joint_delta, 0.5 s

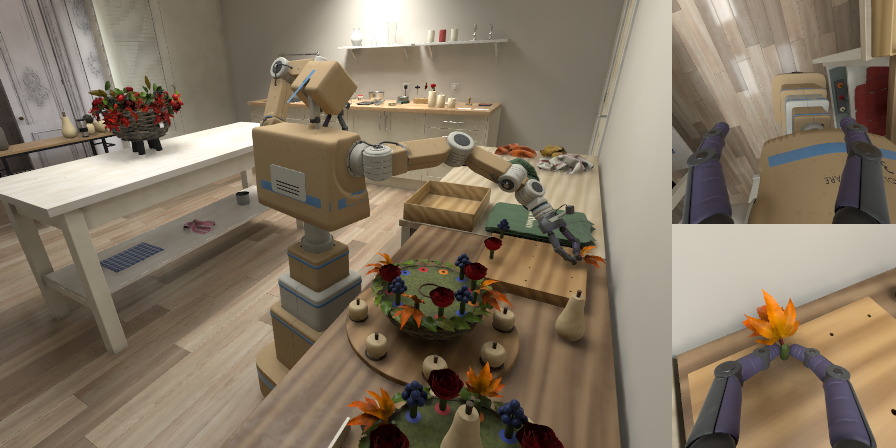R joints 97 19 120 66 9 24 -2, 328 -799 59, -20 -74 -64, -96 27 0, 9, tips 0 -12 146, 0 13 147. L joints 153 17 -93 110 -81 60 -83, 251 131 315, 0 0 -100, 0 -100 0, 126, tips 0 75 146, 0 -74 147. Torso joints 434. Base. Camera -863 -1012 648, 63 66 -42, 71 -70 -4

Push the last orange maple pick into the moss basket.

R538494501523485503466491t500513494i500481491 L500500500500500500500500
